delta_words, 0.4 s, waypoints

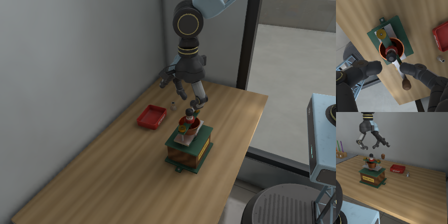R 39 504 667, 0 100 0, -51 0 86, 32, tips 0 -31 157, 30 125 157, 0 25 160, -30 125 157. Camera 767, -4 63 77, 100 6 0

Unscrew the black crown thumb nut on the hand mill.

R right 5 down 20 cw 16 close 12t500505500i500497502m500495498r500497502
